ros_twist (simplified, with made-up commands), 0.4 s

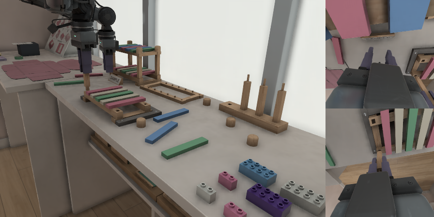R 183 111 114, 0 0 -100, 0 -100 0, 15. L 342 269 67, 0 0 -100, -26 -97 0, 38. Base. Camera -133 -715 308, 58 73 -36, 79 -61 2

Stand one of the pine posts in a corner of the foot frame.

right_twist: {linear: {x: 0.000, y: -0.001, z: -0.011}, angular: {x: 0.00, y: 0.00, z: 0.00}}
right_gripper: {position: 0.000}
left_twist: {linear: {x: 0.000, y: 0.000, z: 0.000}, angular: {x: 0.00, y: 0.00, z: 0.00}}
left_gripper: {position: 0.038}
cmd_vel: {linear: {x: 0.000, y: 0.000}, angular: {z: 0.000}}
